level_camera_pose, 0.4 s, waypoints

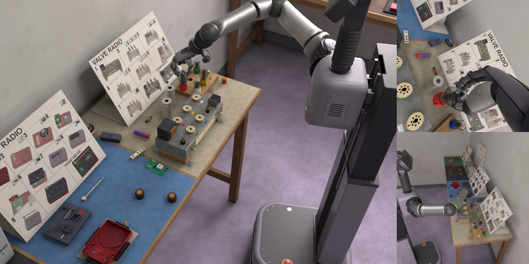R -44 1077 1389, 1 100 0, -100 1 9, 23, tips 13 21 104, 20 56 105, 4 58 105, -9 35 47. Base. Camera 1289, 1 71 71, 100 -1 0
R489769597501600500400501509023t500500500i500500500m500500500r500500500 B500500500

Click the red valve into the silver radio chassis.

R485769568501600500402501521009t502524491i498488496m501488496r500500501 B500499500
